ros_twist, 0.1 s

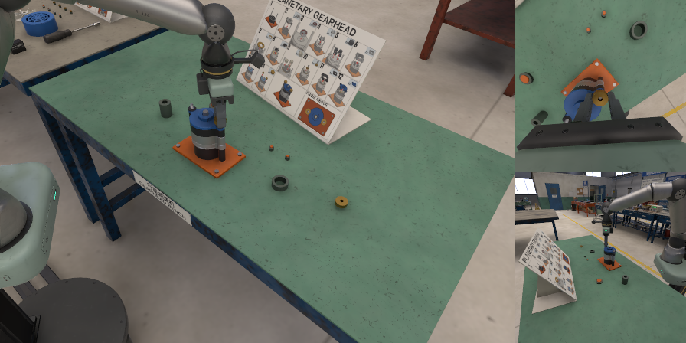R 574 94 965, 0 0 -100, 0 -100 0, 29. Base. Camera 477 -624 1509, 18 68 -71, 97 -23 3

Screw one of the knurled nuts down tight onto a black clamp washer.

twist: {linear: {x: -0.001, y: -0.001, z: 0.000}, angular: {x: 0.05, y: -0.09, z: -0.70}}
gripper: {position: 0.015}
cmd_vel: {linear: {x: 0.000, y: 0.000}, angular: {z: 0.00}}
